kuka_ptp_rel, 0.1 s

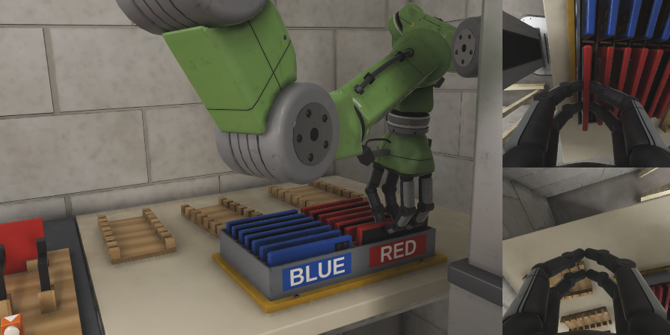R joints 19 -20 95 35 124 142 -62, 472 -334 171, 0 0 -100, -98 22 0, 0, tips 18 -9 144, 18 5 144, -18 7 144, -18 -7 144. L joints -70 -49 70 88 42 -135 -62, 208 -57 82, 15 0 -99, 99 1 15, 4, tips 18 10 146, 18 -10 146, -18 -10 146, -18 10 147. Torso joints 783. Base. Camera -315 432 317, 89 -41 -20, -42 -91 -4

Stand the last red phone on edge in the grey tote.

L: PTP_REL {A1 0.00, A2 0.20, A3 -0.51, A4 -0.04, A5 -0.41, A6 0.62, A7 -0.37}
L: GRIP(0.0)
